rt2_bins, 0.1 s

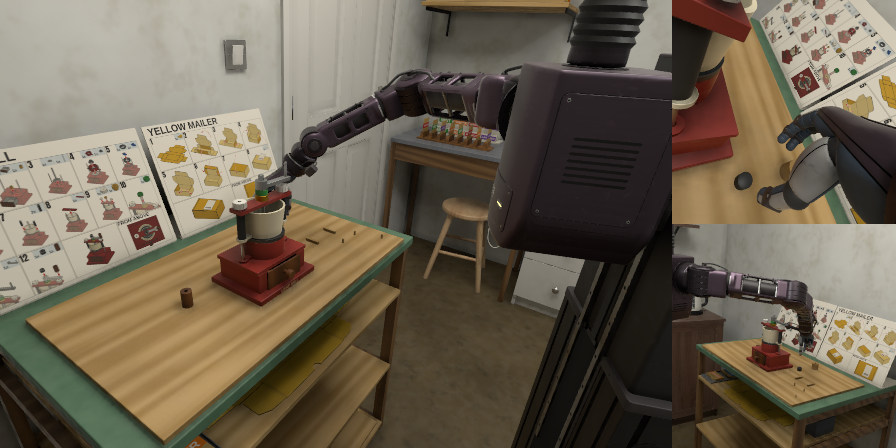R 576 -314 108, 0 0 -100, 95 31 0, 52, tips 12 7 104, 20 71 105, 5 72 105, -9 34 56, -18 33 50. Base. Camera 238 556 523, 18 -88 -43, -97 -22 5

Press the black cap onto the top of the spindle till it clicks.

0 128 128 122 128 128 128 91 128 128 128 128 128 128 128 128 128 128 128 128 128 128 128 128 128 128
